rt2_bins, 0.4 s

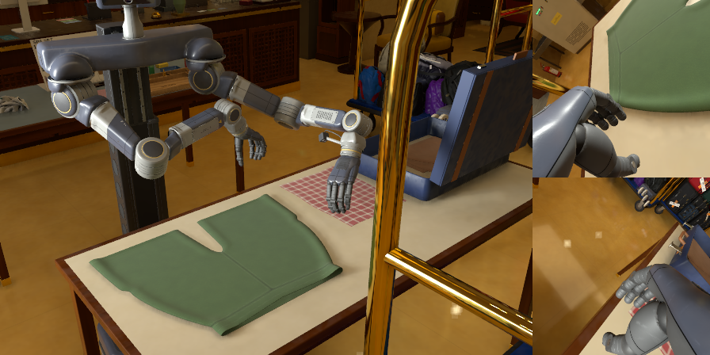R 161 307 114, 0 0 -100, -42 91 0, 50, tips 15 14 124, 21 79 126, 4 79 125, -12 80 122, -27 82 109. L 591 379 113, 12 6 -99, -43 90 0, 50, tips 15 -15 124, 21 -79 125, 4 -79 125, -12 -80 122, -27 -82 109. Base. Camera 1687 -491 866, -78 45 -43, 50 86 -2

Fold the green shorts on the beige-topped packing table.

0 128 128 128 128 128 128 121 128 128 128 128 128 128 128 128 128 128 128 128 128 128 128 128 128 128 129 127 128 123 128 128 128 128 128 128 128 128 128 128 128 128 128 128 128 154 167 86
